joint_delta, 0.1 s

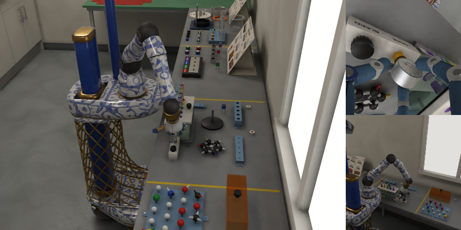R joints 55 39 1 111 17 52 -160, 314 -249 90, 0 41 -91, -5 91 41, 42, tips 0 -29 147, 25 14 146, -25 15 147. Torso joints 581. Base. Camera 508 -1701 1173, -11 83 -55, 99 13 -1

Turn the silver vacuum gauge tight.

R500500500500500500500491t500505500i496498500m504498500 B500500500
